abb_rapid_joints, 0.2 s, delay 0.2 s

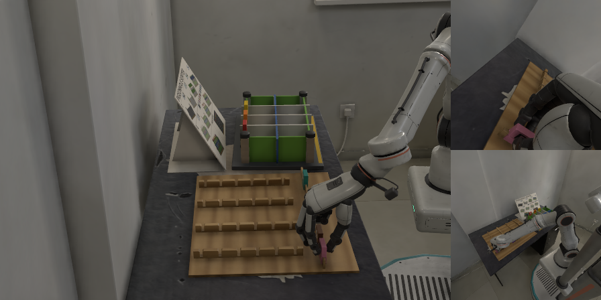R joints -60 17 107 -64 47 74, 455 483 57, 6 1 -100, 98 16 7, 13, tips 21 49 177, 33 82 179, 9 85 178, -14 57 93, -30 56 85. Torso joints 336. Base. Camera 462 1778 941, 16 -89 -43, -99 -16 -3
MoveAbsJ [-60.1,16.8,106.8,-63.7,46.9,74.5], vmax, fine, tool0;
g_MoveTo 13.1;
Set_thumb [21.0,49.0,177.1];
Set_index [33.4,81.9,178.9];
Set_middle [9.0,84.9,178.1];
Set_ring [-14.4,56.6,93.4];
Set_little [-30.5,55.8,84.9];
Set_torso [336.3];
Set_base [0.0,0.0,0.0];

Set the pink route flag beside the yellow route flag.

MoveAbsJ [-60.2,15.9,106.3,-62.9,47.9,72.7], vmax, fine, tool0;
g_MoveTo 0.0;
Set_thumb [21.5,54.0,176.0];
Set_index [33.4,76.6,177.7];
Set_middle [9.0,78.2,178.1];
Set_ring [-14.5,56.8,93.4];
Set_little [-30.4,55.8,84.8];
Set_base [-0.1,0.0,0.0];
